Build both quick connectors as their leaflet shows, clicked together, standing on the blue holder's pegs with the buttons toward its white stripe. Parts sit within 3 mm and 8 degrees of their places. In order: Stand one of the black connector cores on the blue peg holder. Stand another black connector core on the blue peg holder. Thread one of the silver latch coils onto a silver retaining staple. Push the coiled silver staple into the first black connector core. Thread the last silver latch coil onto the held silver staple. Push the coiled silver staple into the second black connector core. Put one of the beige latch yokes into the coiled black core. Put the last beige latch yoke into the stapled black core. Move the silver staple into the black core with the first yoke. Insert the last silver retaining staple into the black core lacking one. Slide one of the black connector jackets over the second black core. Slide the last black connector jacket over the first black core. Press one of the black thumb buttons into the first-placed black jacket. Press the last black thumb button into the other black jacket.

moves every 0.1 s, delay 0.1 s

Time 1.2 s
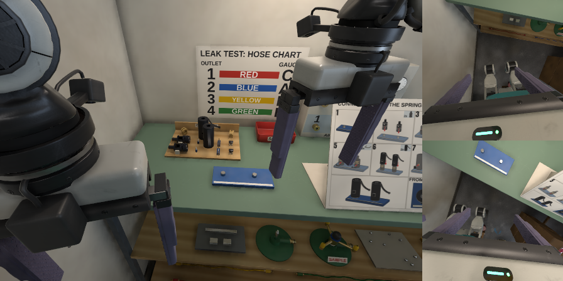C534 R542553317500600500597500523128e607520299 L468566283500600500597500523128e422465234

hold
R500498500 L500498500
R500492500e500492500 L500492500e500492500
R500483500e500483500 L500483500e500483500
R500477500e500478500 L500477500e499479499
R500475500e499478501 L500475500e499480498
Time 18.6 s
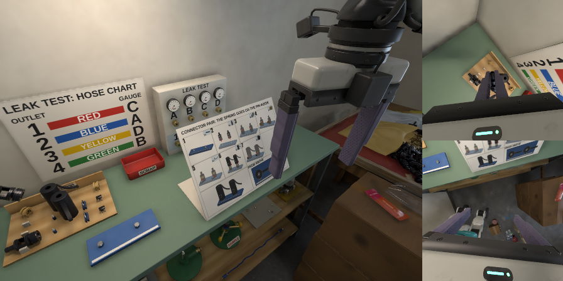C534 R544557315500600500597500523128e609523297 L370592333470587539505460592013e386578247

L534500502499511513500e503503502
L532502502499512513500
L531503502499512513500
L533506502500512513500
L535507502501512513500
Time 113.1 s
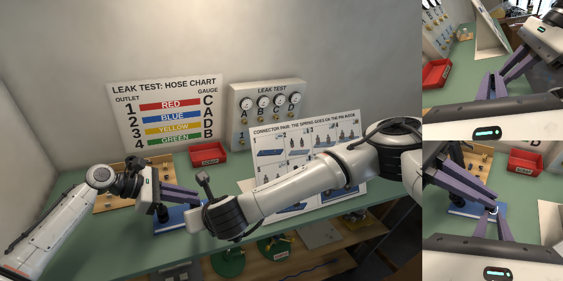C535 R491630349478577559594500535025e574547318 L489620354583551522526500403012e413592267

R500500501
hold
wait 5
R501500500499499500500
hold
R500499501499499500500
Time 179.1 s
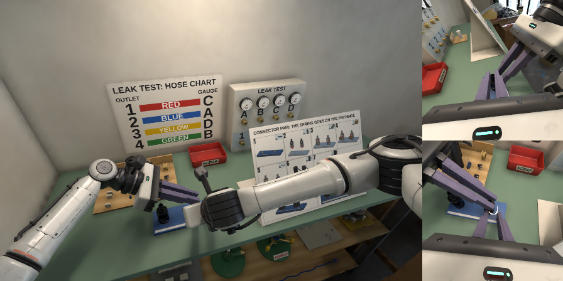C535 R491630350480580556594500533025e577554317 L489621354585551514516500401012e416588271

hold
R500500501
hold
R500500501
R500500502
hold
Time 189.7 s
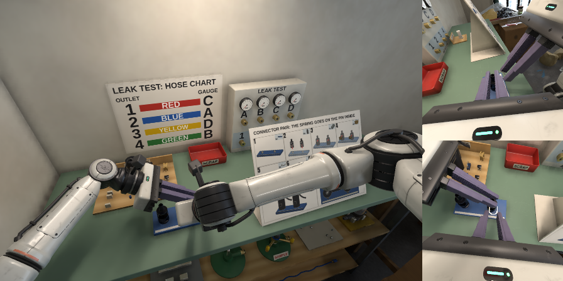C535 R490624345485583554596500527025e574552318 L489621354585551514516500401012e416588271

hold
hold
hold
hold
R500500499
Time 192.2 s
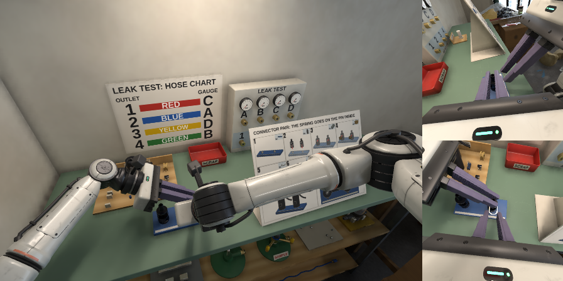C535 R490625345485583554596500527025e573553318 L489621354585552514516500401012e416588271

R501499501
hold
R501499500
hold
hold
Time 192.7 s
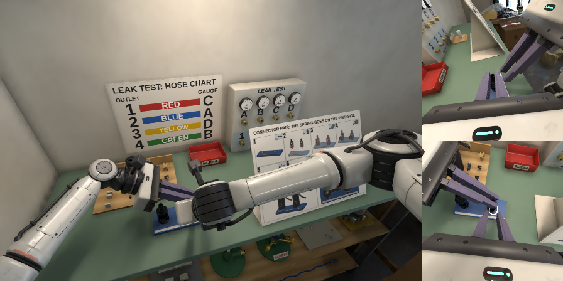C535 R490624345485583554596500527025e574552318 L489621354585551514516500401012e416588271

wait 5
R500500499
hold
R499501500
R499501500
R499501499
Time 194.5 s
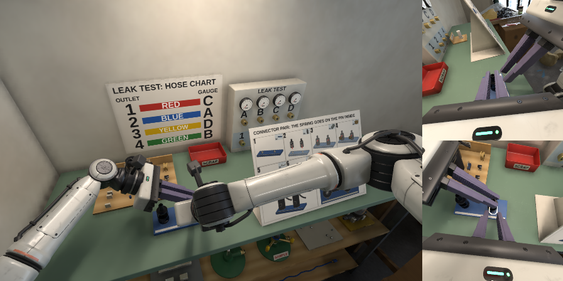C535 R490625345485583554596500527025e573553318 L489621354585551514516500401012e416588271

hold
R501499500
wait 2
R500499500
hold
R500500499
hold
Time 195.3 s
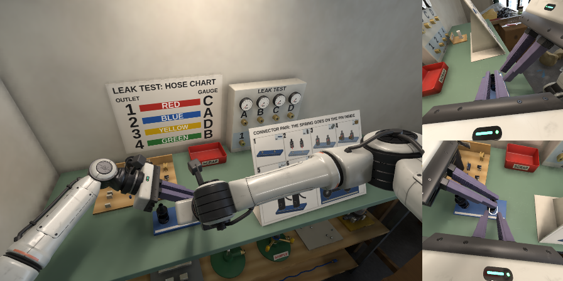C535 R490624345485583554596500527025e574552318 L489621354585551514516500401012e416588271

R500500499
hold
R500501499
R499502499
hold
hold
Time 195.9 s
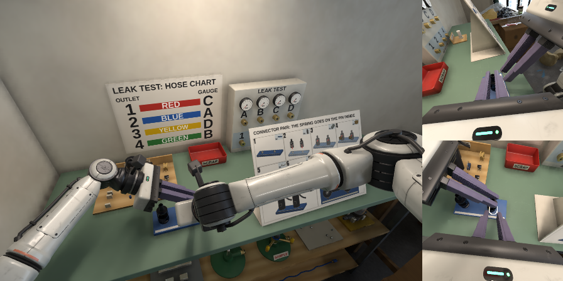C535 R490625345485583554596500527025e573553318 L489621354585552514516500401012e416588271

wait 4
R500501497
R501501493
R502502490
R503504492501500500500
R504507497503499501500
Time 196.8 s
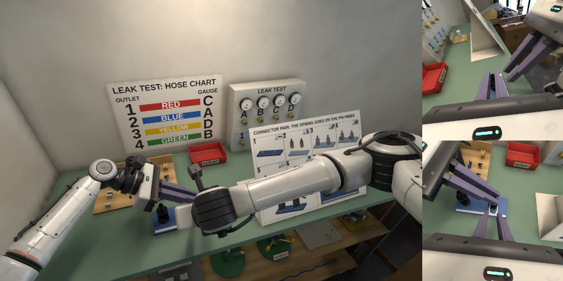C535 R491625342485583554596500527025e573554318 L489621354585552514516500401012e416588271

R505509501504497502500
R505509504505497502500
R504509505505497501500
R501506507503498501500
R499503510502498501500
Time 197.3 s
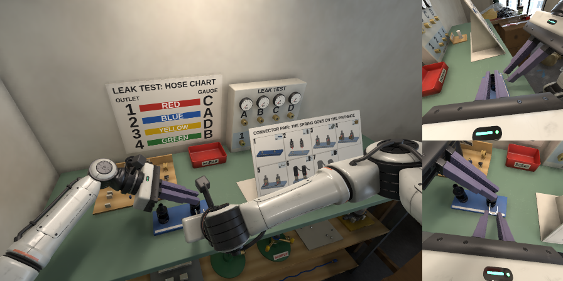C535 R493630343480578560595500531025e578557316 L489621354585552514516500401012e416588271

R498501511
R498500511500499500500
R498499508
R498500504
R499500503
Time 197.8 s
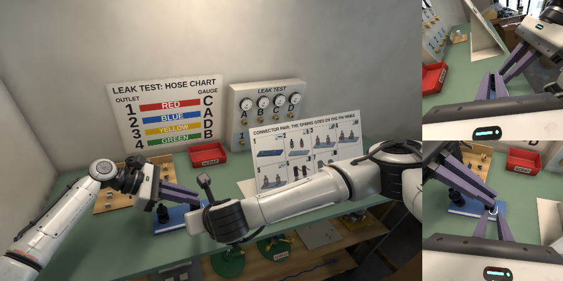C535 R492630348478577560594501533025e578556316 L489621354585552514516500401012e416588271

R499500503
R499500503
R499500502
hold
hold
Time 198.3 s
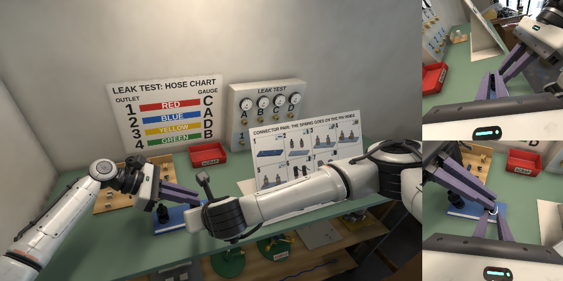C535 R491630350478577560594501533025e577556316 L489621354585552514516500401012e416588271

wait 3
R500500500501501500500
R500500500501502500500
R500500500502502500500
R500500501502502501500
R500500500501502501500
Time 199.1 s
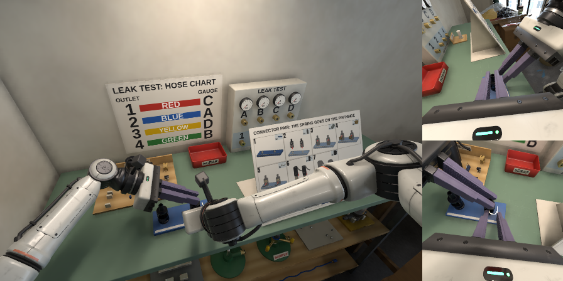C535 R491630350480576562595500531025e576557317 L489621354585552514516500401012e416588271

R500500500
hold
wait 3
R500500501
R499500501499500500500
R499500501
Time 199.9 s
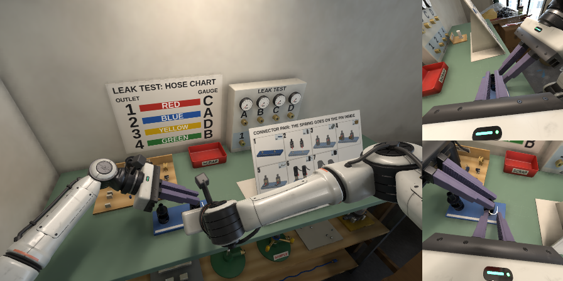C535 R491631350480575563596501529025e576557317 L489621354585552514516500401012e416588271

R500500501
R500500501500498499500
R501499501499496499500
R501499501499495500500
R501500501499494500500
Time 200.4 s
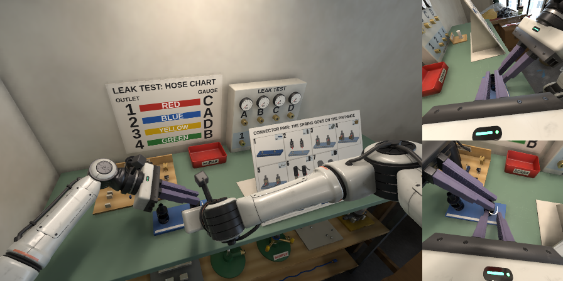C535 R491630350479576561595500532025e577557317 L489621354585551514516500401012e416588271

R500500500499494500500
R501500501499494500500
R501500501500494500500
hold
R500500500500499500500
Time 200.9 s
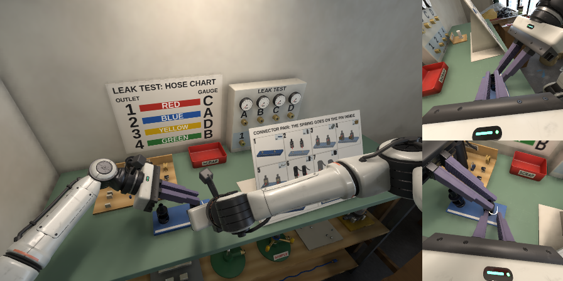C535 R492630351472577557590501543025e582554315 L489621354585552514516500401012e416588271

hold
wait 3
R500500501500499500500
R500500501500497500500
R500500501500496500500
R501500501500495500500
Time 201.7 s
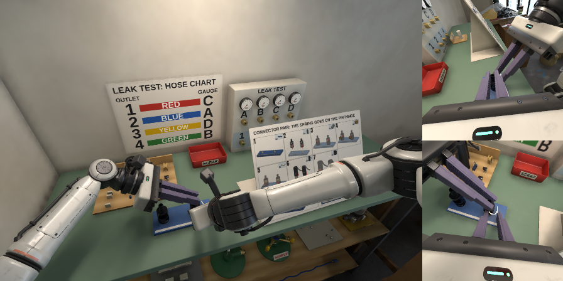C535 R492630351471577557589501545025e583554315 L489621354585552514516500401012e416588271

R501499501500493500500
R501500501500493500500
R500500501500494500500
hold
hold
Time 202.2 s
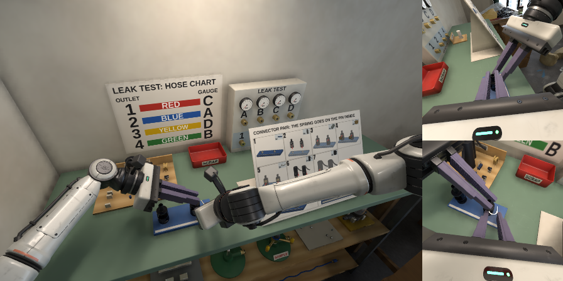C535 R492630352465577553584501555025e586552314 L489621354585552514516500401012e416588271

hold
hold
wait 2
R499500499500504500500
R499500498500508500500
R499500498500509500500
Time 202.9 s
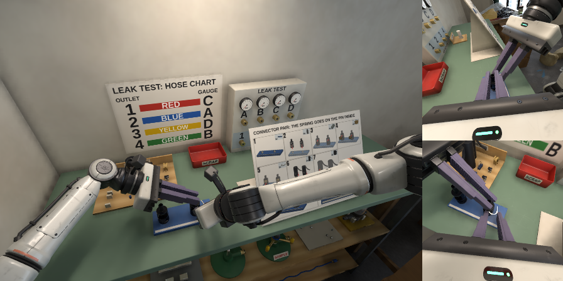C535 R492630352466577554585501553025e586552314 L489621354585552514516500401012e416588271

R499500498500510500500
R499500498500510500500
R499500498500508500500
R500500497500506500500
R500500495500505500500
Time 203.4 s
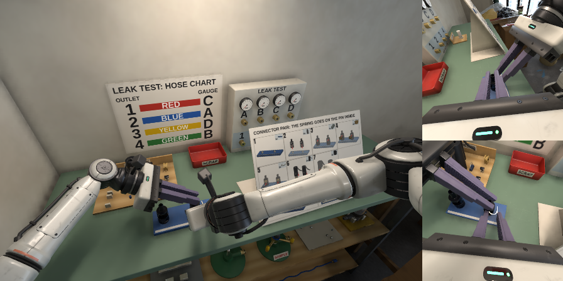C535 R491630350476577559593501537025e579556316 L489621354585552514516500401012e416588271

R501500493500504500500
R502500491500503500500
R502500488500502500500
R502500486500502500500
R501498487500503499500
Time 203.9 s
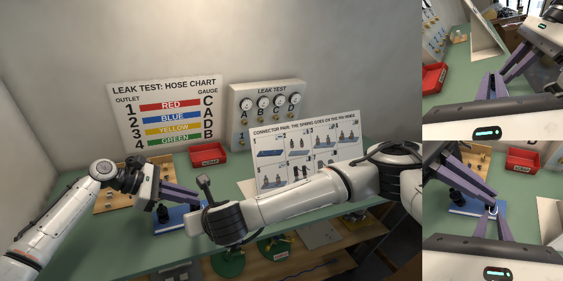C535 R492630345480577560595501531025e577557316 L489621354585552514516500401012e416588271

R499495489499503499500e492496503
R497491493498502499500
R495490497498501499500
R495492502
R497494506499501500500
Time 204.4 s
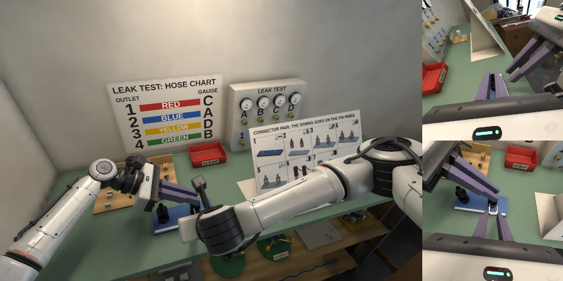C535 R491626341483579559596500527025e573555318 L489621354585552514516500401012e416588271

R498496508
R498498508
R499499507
R500500505
R500499503
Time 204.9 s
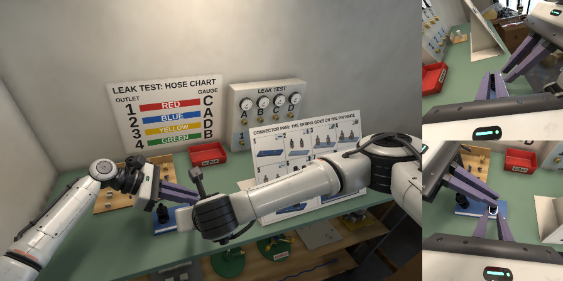C535 R490625345484579559596500526025e573554318 L489621354585552514516500401012e416588271

hold
R501499500
R501499500
hold
hold
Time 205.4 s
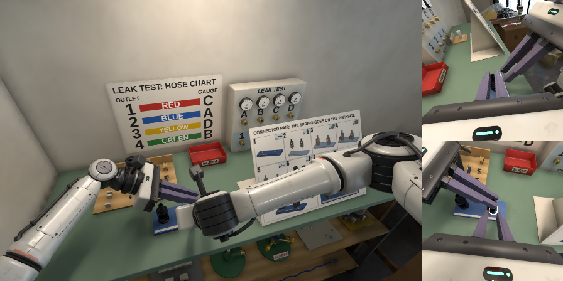C535 R490624346483579559596501526025e573553318 L489621354585551514516500401012e416588271

hold
R501499500
hold
hold
R500500499
hold
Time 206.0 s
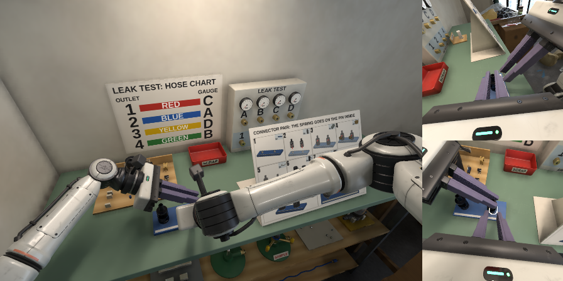C535 R490624346483579559596501526025e574553318 L489621354585551514516500401012e416588271

hold
R500500499
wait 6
R499501499
R499501501
R499501502
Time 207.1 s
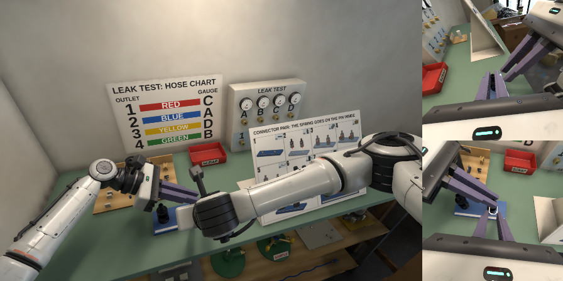C535 R490625345483579559596501526025e573554318 L489621354585551514516500401012e416588271

R499500503
R499500504
R499499503
R500499502
R501499501
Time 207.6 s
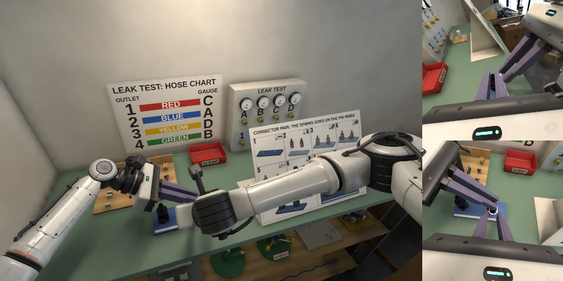C535 R490625347483579559596501526025e573553318 L489621354585551514516500401012e416588271

R501499500
L500500500
hold
hold
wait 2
R500499499
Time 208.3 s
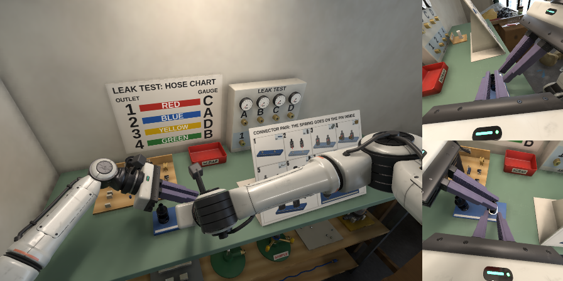C535 R490624347483579559596501526025e573553318 L489621354585551514516500401012e416588271

hold
hold
hold
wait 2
R500500500501500501500
R500501500503500501500
